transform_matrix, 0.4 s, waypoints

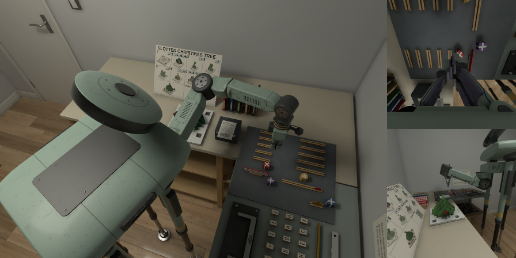R 595 -312 160, 1 -1 -100, -94 -33 0, 2. Base. Camera -85 -498 1097, 45 45 -77, 63 -77 -9
matrix: 0.331 -0.944 0.006 0.595 -0.944 -0.331 -0.006 -0.312 0.008 -0.004 -1.000 0.160; gripper: 0.002
base: 0.000 0.000 0.000

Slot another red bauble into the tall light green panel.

matrix: 0.332 -0.943 -0.001 0.610 -0.943 -0.332 0.001 -0.159 -0.002 0.001 -1.000 0.179; gripper: 0.000
